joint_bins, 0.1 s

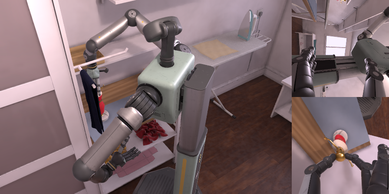R joints 119 11 -127 90 -59 29 41, 569 -73 1023, 0 0 -100, -58 81 0, 20, tips 0 -19 144, 23 95 135, 0 18 145, -23 92 138. L joints 40 57 -114 92 0 81 -156, 195 140 865, -32 -90 30, 19 26 95, 126, tips 0 76 145, 23 -74 147, 0 -74 147, -23 -74 147. Torso joints 767. Base. Camera -319 948 2004, 35 -69 -63, -90 -44 -2

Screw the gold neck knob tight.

123 131 135 127 121 123 162 9 128 128 128 128 126 129 128 128 128 128 127 129 128 128 128 128 128 128 128 255 128 128 128 128 128 128 128 128 128 128 128 128 128 128 128 128
